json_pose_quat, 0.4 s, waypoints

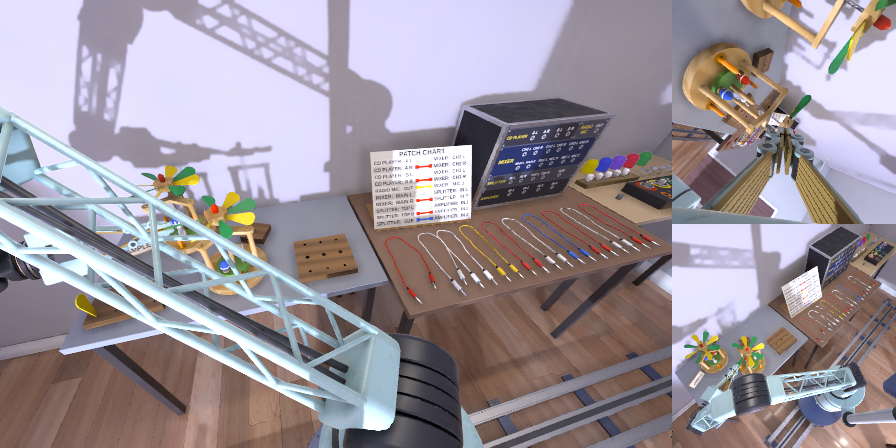R 734 13 256, -28 -95 -13, 43 -25 87, 1. Base. Camera 33 143 722, 48 -60 -64, -78 -62 0
{"arm": {"position": [0.734, 0.013, 0.256], "rotation": [0.608, 0.748, 0.083, -0.254], "gripper": 0.001}, "base": [0.000, 0.000, 0.000]}

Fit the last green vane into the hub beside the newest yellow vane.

{"arm": {"position": [0.728, 0.008, 0.253], "rotation": [0.618, 0.736, 0.091, -0.260], "gripper": 0.000}}
